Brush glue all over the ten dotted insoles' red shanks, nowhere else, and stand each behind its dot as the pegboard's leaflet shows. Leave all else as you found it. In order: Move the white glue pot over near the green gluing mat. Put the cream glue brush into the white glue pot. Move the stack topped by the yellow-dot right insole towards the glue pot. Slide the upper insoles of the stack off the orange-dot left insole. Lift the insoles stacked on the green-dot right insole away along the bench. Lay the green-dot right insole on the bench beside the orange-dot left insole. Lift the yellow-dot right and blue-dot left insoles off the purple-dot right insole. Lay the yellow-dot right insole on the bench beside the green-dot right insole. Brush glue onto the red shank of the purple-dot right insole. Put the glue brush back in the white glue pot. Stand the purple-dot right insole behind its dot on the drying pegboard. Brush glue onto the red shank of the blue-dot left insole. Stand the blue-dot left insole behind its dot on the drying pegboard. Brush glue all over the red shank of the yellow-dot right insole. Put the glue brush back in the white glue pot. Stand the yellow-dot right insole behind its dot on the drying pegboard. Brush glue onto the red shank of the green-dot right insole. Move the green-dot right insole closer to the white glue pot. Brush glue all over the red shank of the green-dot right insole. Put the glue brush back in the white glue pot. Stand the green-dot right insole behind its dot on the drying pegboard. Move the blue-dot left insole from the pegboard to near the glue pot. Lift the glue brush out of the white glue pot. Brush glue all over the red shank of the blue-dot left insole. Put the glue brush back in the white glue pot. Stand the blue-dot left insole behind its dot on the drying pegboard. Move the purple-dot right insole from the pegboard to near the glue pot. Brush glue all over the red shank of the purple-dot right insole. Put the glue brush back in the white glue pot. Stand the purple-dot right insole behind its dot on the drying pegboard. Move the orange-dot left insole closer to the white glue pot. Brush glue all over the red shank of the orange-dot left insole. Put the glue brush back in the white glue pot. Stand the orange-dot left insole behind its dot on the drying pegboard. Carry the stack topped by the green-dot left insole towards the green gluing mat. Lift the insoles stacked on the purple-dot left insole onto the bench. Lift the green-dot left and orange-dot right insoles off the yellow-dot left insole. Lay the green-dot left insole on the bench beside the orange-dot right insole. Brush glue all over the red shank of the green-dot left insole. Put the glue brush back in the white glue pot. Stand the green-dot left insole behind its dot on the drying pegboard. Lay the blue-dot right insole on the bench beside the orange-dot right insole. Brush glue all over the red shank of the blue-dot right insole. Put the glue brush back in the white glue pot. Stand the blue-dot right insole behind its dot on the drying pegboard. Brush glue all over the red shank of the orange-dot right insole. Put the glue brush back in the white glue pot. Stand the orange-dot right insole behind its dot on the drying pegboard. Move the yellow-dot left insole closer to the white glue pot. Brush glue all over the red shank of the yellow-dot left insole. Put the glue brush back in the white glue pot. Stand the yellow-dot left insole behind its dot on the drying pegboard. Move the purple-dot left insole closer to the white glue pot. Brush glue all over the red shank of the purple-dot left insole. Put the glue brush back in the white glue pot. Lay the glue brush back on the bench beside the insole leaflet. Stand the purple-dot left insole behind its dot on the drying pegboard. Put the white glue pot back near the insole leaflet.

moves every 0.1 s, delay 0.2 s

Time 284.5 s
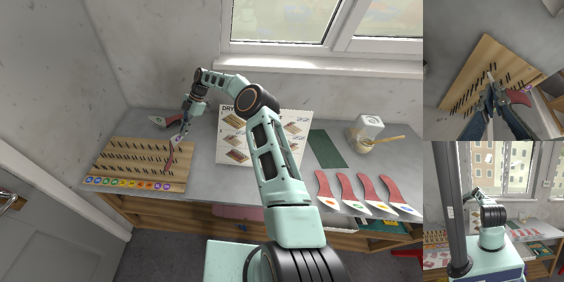C549 R468659396460586469570507429003e535576342 E506549

R500512500
R500514500
R500515500
R500516500
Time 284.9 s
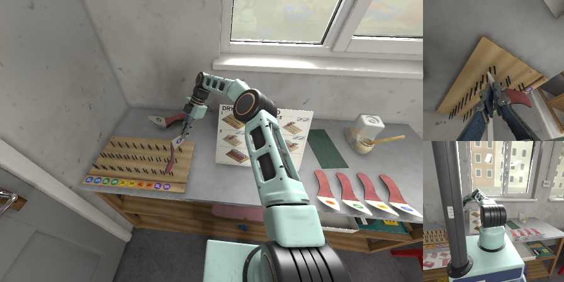C549 R468664396459585468570506428003e534580343 E506549

R500516500
R500515500
R500511501
R500506500
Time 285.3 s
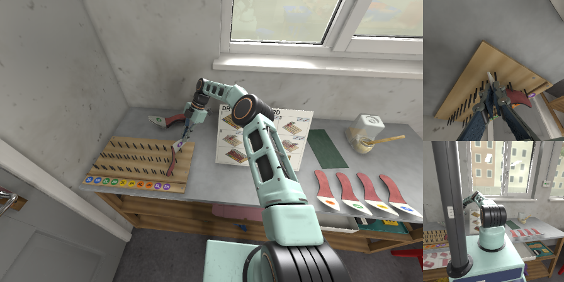C549 R468671396459585468569506428003e534585343 E506549

hold
hold
R500501500500500500510
R500501500500500500507
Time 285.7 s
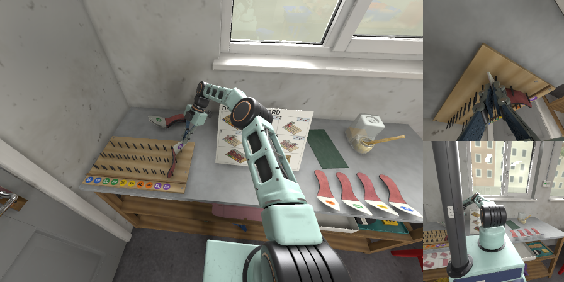C549 R468674396459585468569506428003e533587343 E506549

hold
hold
R500495500
R500488500
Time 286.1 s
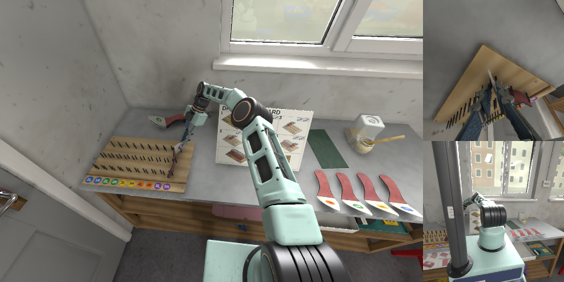C549 R468674396459585468569506428013e534587343 E506549

R500476500
R500465500
R500455500
R500448499
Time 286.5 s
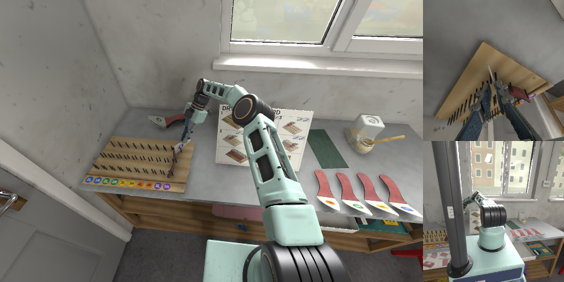C549 R468669396459585468569506428013e534583343 E506549

R500442499
R500440500
R500442500
R499444499
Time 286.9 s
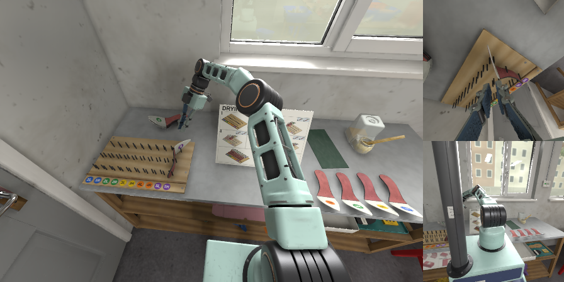C549 R468646396459586468569507428013e535570341 E506549

R499454499
R499469499
R500484500
hold
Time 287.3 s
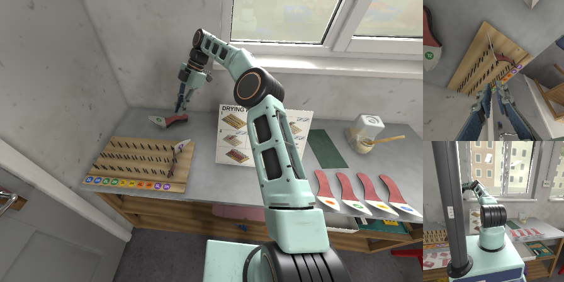C549 R468624396459586469569507428013e532563338 E506549

hold
hold
hold
hold
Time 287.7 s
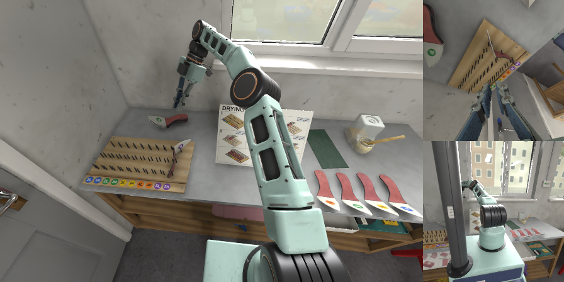C549 R468618396459585468569506428013e531563338 E506549

B500498500
B500496500
B500493500
B500491500
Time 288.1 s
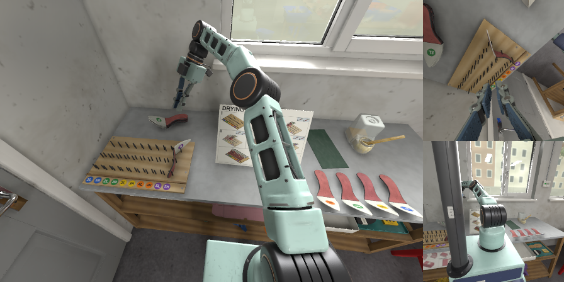C549 R468618396459585468569506428013e531563338 E506549

B500489500
B500487500
B500484500
B501482500
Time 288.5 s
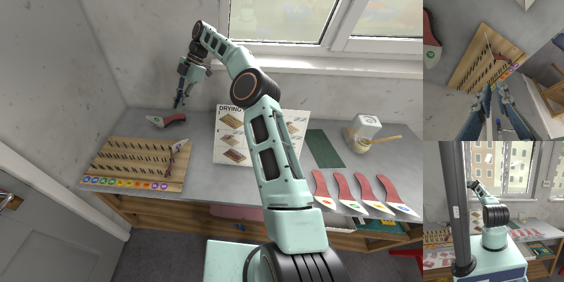C549 R468618396459585468569506428013e531563338 E506549

B501481500
B500479500
B500477500
B500474500
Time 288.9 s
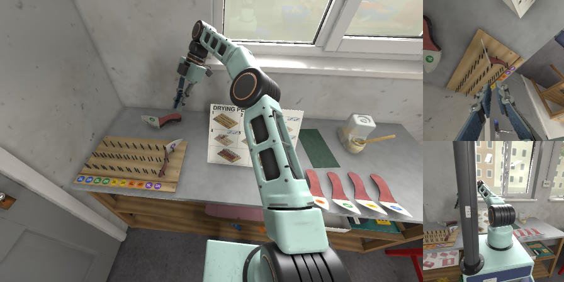C549 R468618396459585468569506428013e531563338 E506549

B500473500
B501472500
B501470500
B500468500
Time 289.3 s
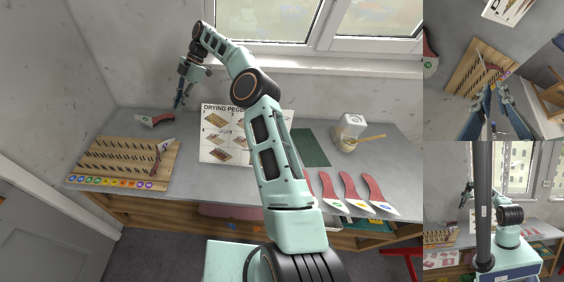C549 R468618396459585468569506428013e532563337 E506549

B500467500
B501466500
R500500500 B501465500
B500463500
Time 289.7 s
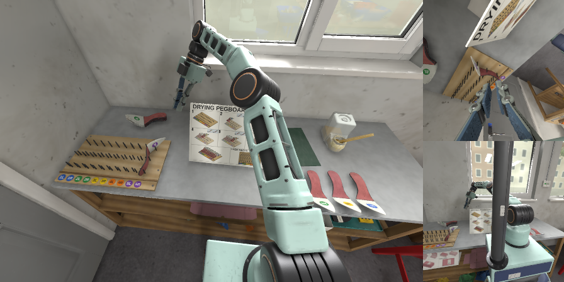C549 R468618396459585468569506428013e531563338 E506549

B500463500
B501462500
B501462500
B500461500
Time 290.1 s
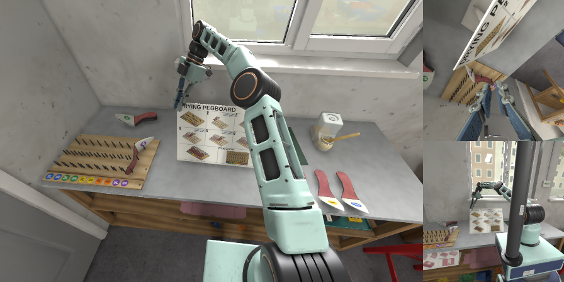C549 R468618396459585468569506428013e531563338 E506549

B500460500
B501460500
B501461500
B501461500
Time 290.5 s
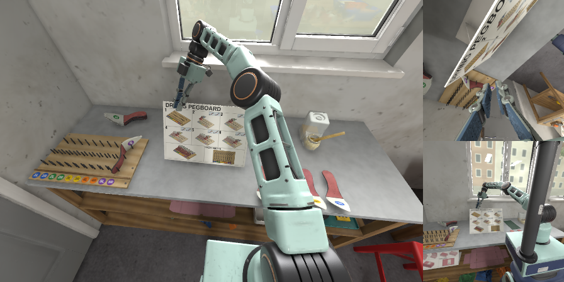C549 R468618396459585468569506428013e531563338 E506549

B500460500
B500460500
B501461500
B501462500
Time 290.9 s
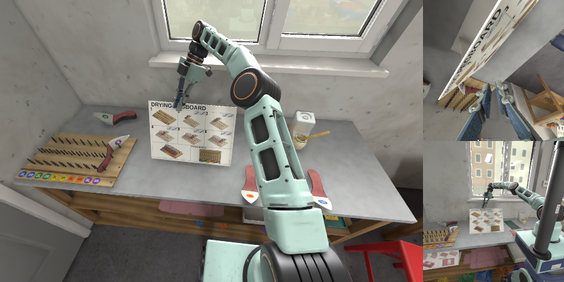C549 R468618396459585468569506428013e533563337 E506549

B500462500
B500463500
B501463500
B501464500
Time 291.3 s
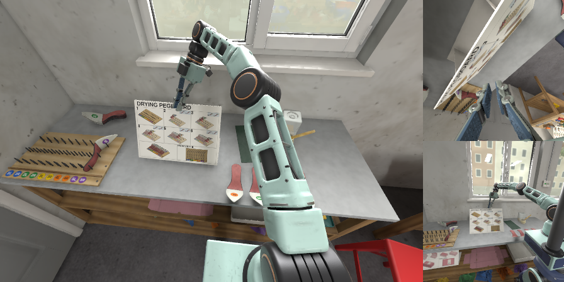C549 R468618396459585468569506428013e531563338 E506549

B500466500
B500468500
B501468500
B501470500
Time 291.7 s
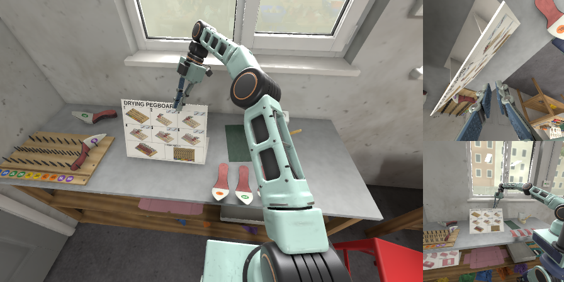C549 R468618396459585468569506428013e531563338 E506549

B500472500
B500473500
B500475500
B501477500
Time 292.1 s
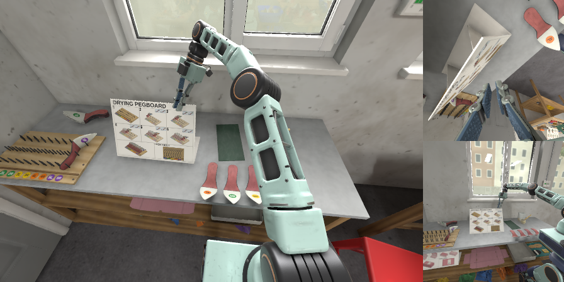C549 R468618396459585468569506428013e531563338 E506549

B501478500
B500480500
B500483500
B500485500
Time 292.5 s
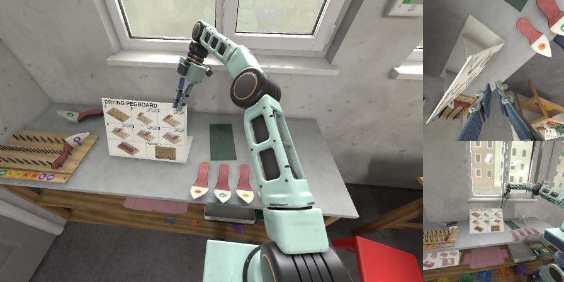C549 R468618396459585468569506428013e531562338 E506549

B500487500
B500489500
B500491500
B500493500
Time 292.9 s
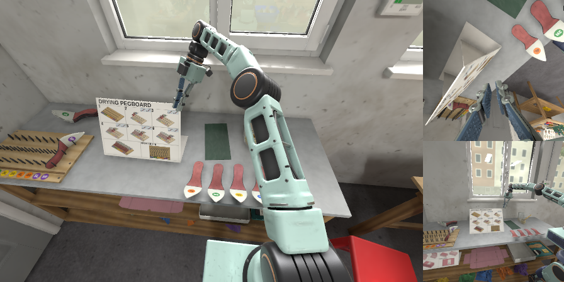C549 R468618396459585468569506428013e531563338 E506549

B500496500
hold
hold
hold
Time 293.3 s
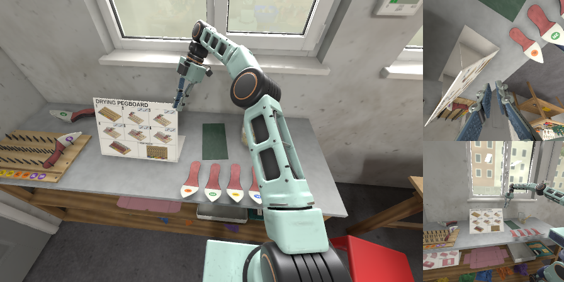C549 R468618396459585468569506428013e531563338 E506549

hold
R504501502498505498500
R509503505496511497533
R516505508494518494500
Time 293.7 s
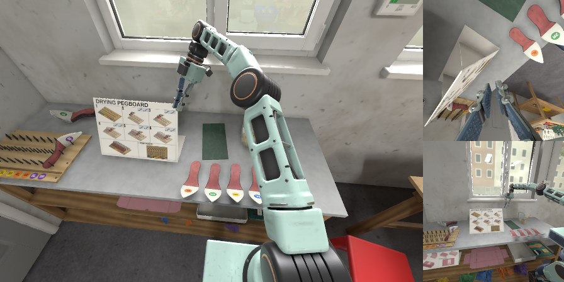C549 R468618396459585468569506428013e531563338 E506549

R521506510492524492500
R524506512491529491500
R526507512490530491500
R527508511490530492500
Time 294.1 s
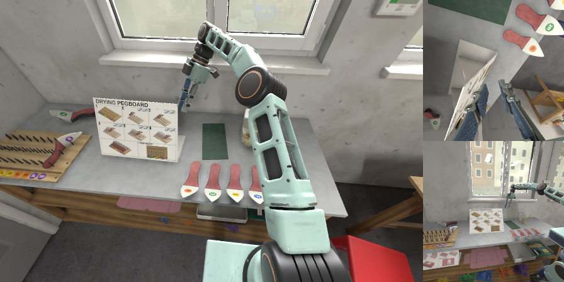C549 R475620399459586471549494413033e535561338 E506549

R526508510490529492500
R527507509490529492500
R527507509490530492500
R527507508491530493500
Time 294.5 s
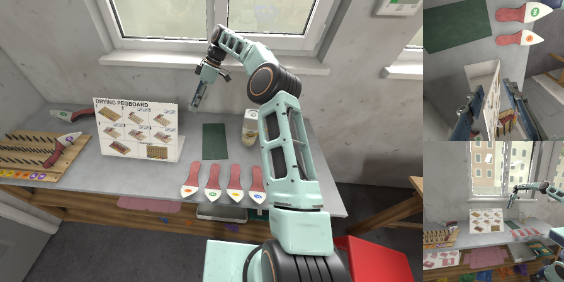C549 R486623405459588476504476403046e541559337 E506549

R527507507491530493500
R528507506490530493500
R528508506490530493500
R529508505490530494500
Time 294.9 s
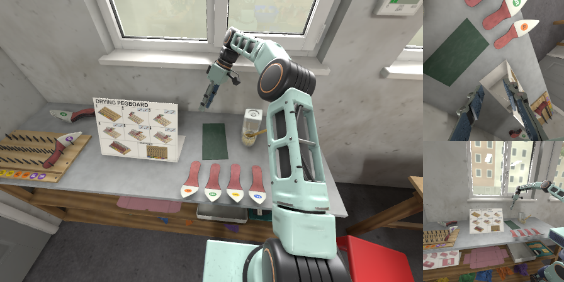C549 R498626408459590482458464417046e546555335 E506549

R529507505491531494500
R529507504491531494500
R528507503491531495500
R529507502491531495500
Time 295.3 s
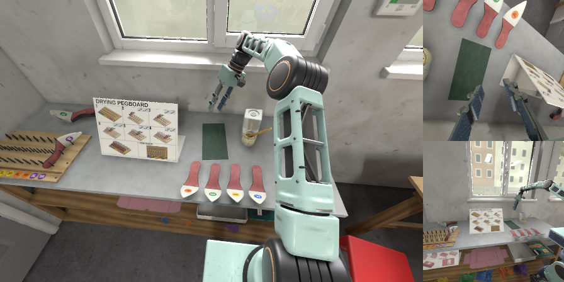C549 R510630411461591487422460451046e550553334 E506549

R529507501491530495500
R529507501491530496500
R529507500491531496500
R529507499492531496500
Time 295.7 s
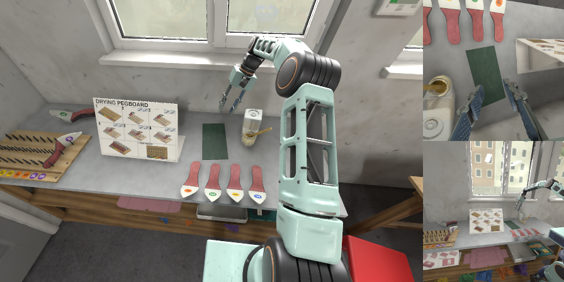C549 R523633412464593492407463498046e554550332 E506549

R528507498492531496500
R529507498492531497500
R530507497492531497500
R530507496492531497500
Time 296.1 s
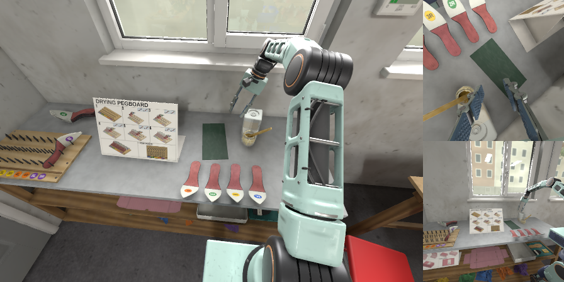C549 R536636412467594496416472546046e556547330 E506549

R528506496492531497500
R529506495492531497500
R528507494493531498500
R528507493493531498500
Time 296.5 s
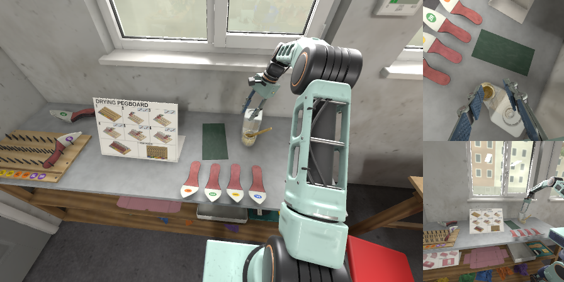C549 R549639411470595500446484583046e558545328 E506549

R528506493493531498500
R528506492493531498500
R528506491494532498500
R527506491495531498500
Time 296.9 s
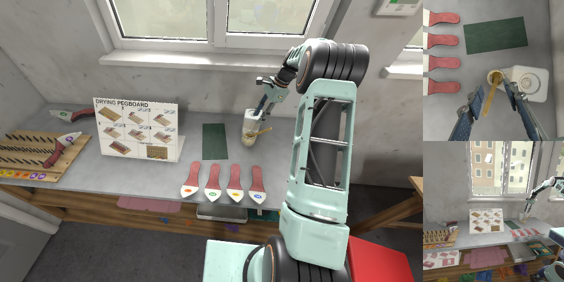C549 R562642408473596502491495599046e559543327 E506549

R525506490494529499500
R519504493495522499500
R512503496497514499500
R505501498499507499500
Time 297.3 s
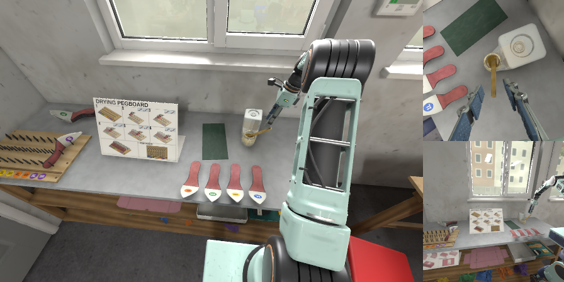C549 R574645404477597505538504593046e560542326 E506549

hold
R500500500
hold
R500502499501500501490
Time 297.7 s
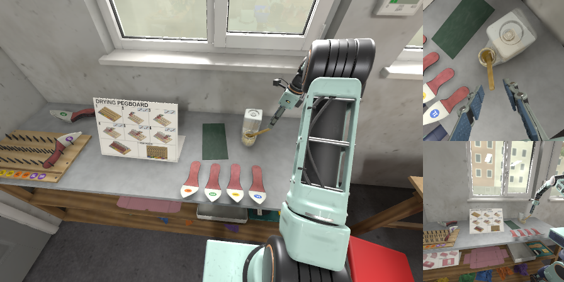C549 R577645403479598505550506587046e560541325 E506549

R501508496503501503500
R502514492506501505500
R501520491507502506500
R499523493507502506500
